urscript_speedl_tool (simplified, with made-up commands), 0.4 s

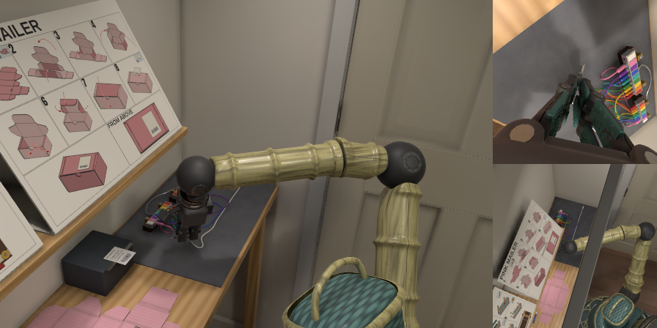R -110 711 920, -13 93 34, -33 -36 87, 7. Base. Camera 763, 3 48 88, 100 -6 0

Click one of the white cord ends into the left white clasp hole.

speedl(in_tool([0.036, 0.057, 0.037, -0.51, -0.55, 0.97]), a=5)
rq_move(237)
set_base([0.000, 0.000, 0.000])
